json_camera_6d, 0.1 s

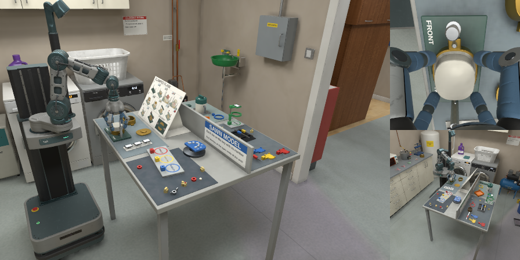R -473 -31 1690, -3 90 44, 97 13 -20, 85, tips 0 -52 157, 52 0 157, 0 52 157, -52 0 157. Base. Camera 1667, 3 -90 -44
{"arm": {"position": [-0.473, -0.031, 1.690], "rotation": [0.232, -0.418, 0.878, 0.972, 0.127, -0.196], "gripper": 0.085, "thumb": [0.000, -0.052, 0.157], "index": [0.052, 0.000, 0.157], "middle": [0.000, 0.052, 0.157], "ring": [-0.052, 0.000, 0.157]}, "base": [0.000, 0.000, 0.000]}

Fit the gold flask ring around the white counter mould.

{"arm": {"position": [-0.472, -0.058, 1.678], "rotation": [0.232, -0.418, 0.878, 0.972, 0.126, -0.196], "gripper": 0.096, "thumb": [0.000, -0.059, 0.157], "index": [0.059, 0.000, 0.157], "middle": [0.000, 0.059, 0.157], "ring": [-0.059, 0.000, 0.157]}, "base": [0.000, 0.000, 0.000]}
